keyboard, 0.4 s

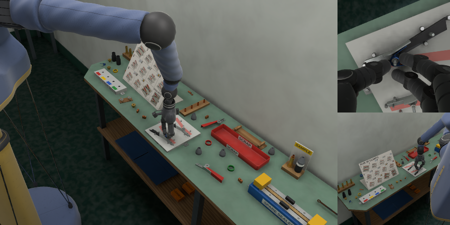R 26 1118 1216, 1 100 -2, -24 2 97, 6, tips 0 -16 176, 15 18 178, -15 7 177. Base. Camera 1163, 2 63 78, 100 -2 0

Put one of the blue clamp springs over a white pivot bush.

> f7 x6
